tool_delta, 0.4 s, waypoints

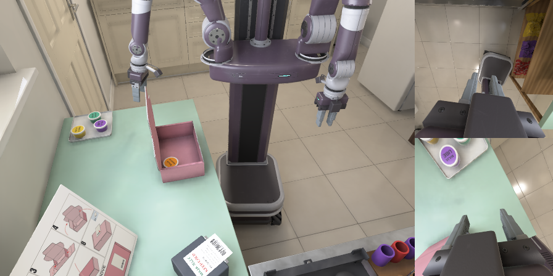R -318 680 1026, -17 99 -1, 17 4 99, 71. L 416 678 802, 0 100 -1, -100 0 -6, 30. Base. Camera 833, -2 68 73, 100 3 0

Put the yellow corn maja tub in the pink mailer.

R622430560504511475500 L500501500 B500500500
